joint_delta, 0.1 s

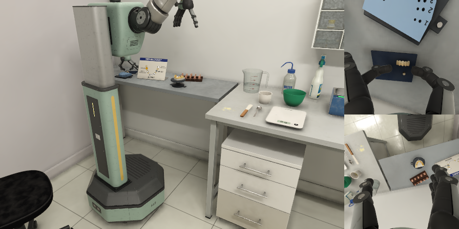R joints 161 42 -125 124 -80 50 70, 384 -232 1227, 0 -1 -100, 0 100 -1, 126, tips 0 -75 145, 23 74 147, 0 74 147, -23 74 147. L joints 95 68 -123 89 -59 4 55, 476 488 815, 2 -5 -100, -56 83 -5, 38, tips 0 29 129, 23 -103 129, 0 -27 131, -23 -102 129. Torso joints 750. Base. Camera -855 -1210 1350, 68 61 -41, 66 -75 -1

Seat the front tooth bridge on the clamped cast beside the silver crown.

L494499499498506499500501t500500500i500501500m500501499r500500500 B500500500
